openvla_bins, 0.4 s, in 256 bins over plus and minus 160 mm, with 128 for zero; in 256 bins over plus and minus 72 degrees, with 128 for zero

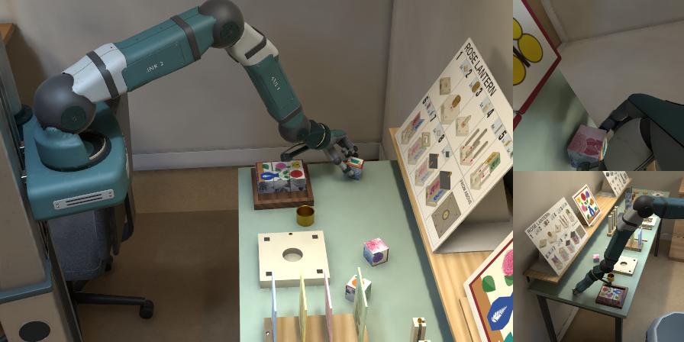R 248 -14 1818, 63 73 28, 35 -59 73, 23, tips 15 19 124, 15 71 125, 7 44 68. Base. Camera 1129, -4 -80 -60

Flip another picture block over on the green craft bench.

130 128 128 148 134 169 22 128 128 128 128 128 128 128 128 128 128 128 128
